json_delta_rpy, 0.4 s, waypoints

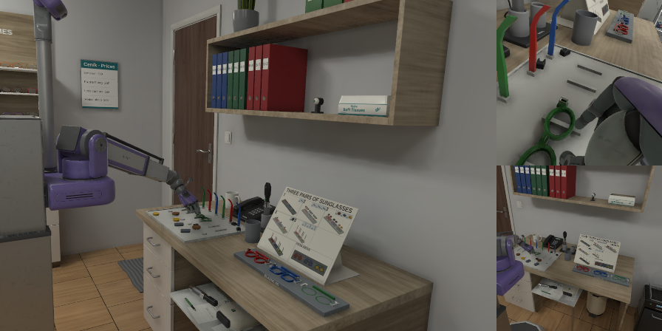R 657 209 51, 43 -2 -90, -3 -100 1, 14, tips 15 24 122, 15 71 123, 6 36 87, -9 32 79, -18 32 71. Base. Camera -260 -1534 618, 57 81 -15, 82 -57 4

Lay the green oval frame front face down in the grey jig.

{"arm": {"position": {"x": 1.0, "y": 8.4, "z": 0.2}, "rotation": {"roll": 0.3, "pitch": 0.1, "yaw": 0.2}, "thumb": {"thumb_x": 0.1, "thumb_y": -0.2, "thumb_z": 0.0}, "index": {"index_x": -0.1, "index_y": 0.0, "index_z": 0.0}, "middle": {"middle_x": -0.1, "middle_y": 0.1, "middle_z": 0.1}, "ring": {"ring_x": -0.1, "ring_y": -0.2, "ring_z": 0.0}, "little": {"little_x": -0.2, "little_y": 0.4, "little_z": 0.1}}, "base": {"forward": 0.3, "left": -0.1, "turn_left": 0.0}}
